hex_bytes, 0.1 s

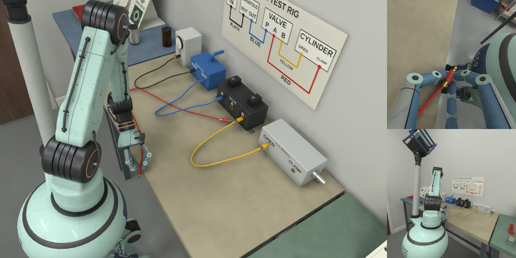R -184 914 650, 26 70 -66, -95 7 -30, 14, tips 0 -19 144, 11 6 143, -12 7 143. Base. Camera 924, 2 73 68, 100 -2 0

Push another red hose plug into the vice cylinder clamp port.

8037F87FD800800800FFF8008127F4800800800800800800800800800
